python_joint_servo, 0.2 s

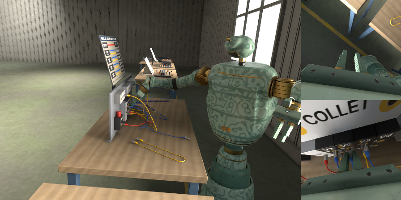R joints -26 65 40 116 73 -97 85, 388 -604 986, 41 -43 -81, -74 -67 -2, 12. L joints 99 90 -81 137 114 -91 53, 386 333 1069, 38 -15 -91, -38 -93 0, 25. Torso joints 333. Base. Camera 1324 545 1429, -67 -69 -27, -72 69 4
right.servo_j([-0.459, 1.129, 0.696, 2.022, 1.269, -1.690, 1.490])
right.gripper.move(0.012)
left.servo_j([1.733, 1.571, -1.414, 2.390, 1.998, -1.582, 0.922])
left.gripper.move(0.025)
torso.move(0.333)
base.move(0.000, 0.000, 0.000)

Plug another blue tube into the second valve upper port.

right.servo_j([-0.440, 1.156, 0.663, 1.979, 1.248, -1.657, 1.483])
right.gripper.move(0.000)
left.servo_j([1.733, 1.564, -1.414, 2.388, 1.998, -1.585, 0.928])
